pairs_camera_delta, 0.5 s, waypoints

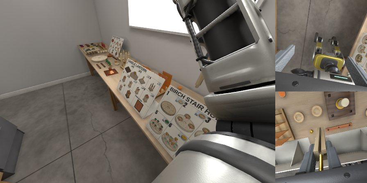R 346 -145 439, 0 77 64, 58 52 -63, 22. L -277 -57 12, 0 77 64, 82 -37 44, 110. Base. Head -35 40. Camera 1371, 0 -77 -64

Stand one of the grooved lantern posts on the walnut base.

R: position x=+51 y=+71 z=-8 rotation rx=+0.3 ry=+0.0 rz=+0.2 grip=-21 | L: position x=+0 y=+0 z=+0 | base forward=+0 left=+0 turn_left=+0.0
